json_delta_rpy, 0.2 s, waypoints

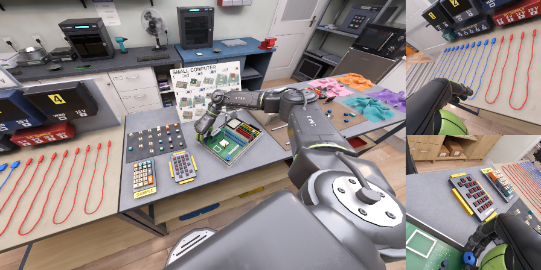R 483 -256 37, 0 -1 -100, -22 98 -1, 13, tips 14 30 124, 23 58 125, 6 56 125, -10 41 57, -21 40 52. L 349 470 219, 0 0 -100, -82 -57 1, 96, tips 15 12 123, 21 -106 124, 4 -106 125, -13 -107 122, -28 -104 102. Base. Head -28 48. Camera 93 -36 571, 59 -32 -74, -47 -88 0

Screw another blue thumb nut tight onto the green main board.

{"right": {"position": {"x": -1.4, "y": -1.6, "z": 0.1}, "rotation": {"roll": 0.4, "pitch": -0.1, "yaw": -20.5}, "grip": 0.00, "thumb": {"thumb_x": 3.3, "thumb_y": 16.2, "thumb_z": -4.8}, "index": {"index_x": -1.5, "index_y": -8.5, "index_z": -2.9}, "middle": {"middle_x": -0.6, "middle_y": -7.3, "middle_z": -3.8}, "ring": {"ring_x": -0.1, "ring_y": 0.0, "ring_z": -0.1}, "little": {"little_x": 0.1, "little_y": 0.7, "little_z": -0.6}}, "left": {"position": {"x": -0.1, "y": -0.2, "z": 0.3}, "rotation": {"roll": 0.1, "pitch": 0.0, "yaw": 0.0}}, "base": {"forward": -0.1, "left": -0.1, "turn_left": 0.0}}
